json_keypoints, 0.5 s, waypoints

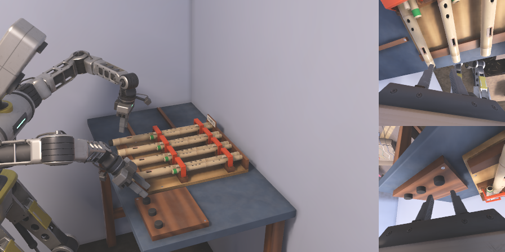R 531 -37 77, 71 -1 -71, 2 100 0, 41. L 399 307 148, -17 2 -98, -10 -100 0, 40. Base. Camera 744 -1320 988, -4 89 -45, 100 4 0
{"right": {"points": [445.9, -35.7, 162.1, 530.0, -68.1, 77.2, 531.3, -6.8, 77.2]}, "left": {"points": [419.8, 304.2, 265.6, 395.9, 276.9, 147.4, 401.7, 336.6, 147.6]}, "base": [0.0, 0.0, 0.000]}

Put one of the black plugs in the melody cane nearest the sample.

{"right": {"points": [445.8, -35.9, 125.0, 530.0, -68.4, 40.2, 531.3, -7.1, 40.2]}, "left": {"points": [419.7, 304.0, 265.6, 395.8, 276.7, 147.4, 401.7, 336.4, 147.6]}, "base": [0.2, 0.0, 0.000]}
